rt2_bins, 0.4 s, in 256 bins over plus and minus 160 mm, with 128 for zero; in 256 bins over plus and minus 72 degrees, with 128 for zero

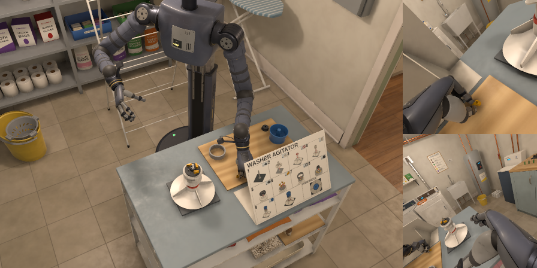R 503 -34 290, -12 88 -47, 99 13 0, 96, tips 15 -12 123, 21 106 124, 4 106 125, -13 107 122, -28 104 102. L 463 473 32, 0 0 -100, -79 -61 0, 0, tips 15 -37 125, 16 -53 126, 6 -44 69, -10 -40 61, -21 -40 55. Base. Camera 1506 731 1455, -62 -28 -73, -43 90 2

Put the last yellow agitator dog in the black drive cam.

0 128 128 128 128 128 128 0 128 128 128 128 128 128 128 128 128 128 128 128 128 128 128 139 118 187 127 128 116 255 128 128 128 128 128 128 128 128 126 128 127 127 128 129 127 128 128 128
